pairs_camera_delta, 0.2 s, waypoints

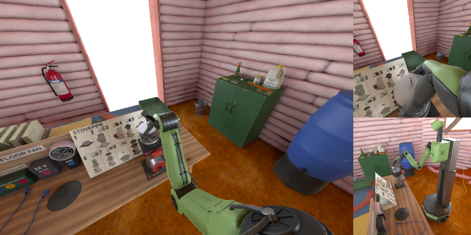R -150 56 613, -63 56 54, 17 -58 80, 96, tips 15 -11 123, 21 107 124, 3 108 125, -14 105 122. Base. Head -26 36. Camera 732, 0 -81 -59

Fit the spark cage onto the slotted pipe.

position x=-1 y=+1 z=-1 rotation rx=-0.2 ry=+0.0 rz=-0.1 thumb thumb_x=+0 thumb_y=-9 thumb_z=-4 index index_x=+0 index_y=+13 index_z=-8 middle middle_x=+0 middle_y=+7 middle_z=-3 ring ring_x=+0 ring_y=+9 ring_z=-4 | base forward=+0 left=+0 turn_left=+0.0
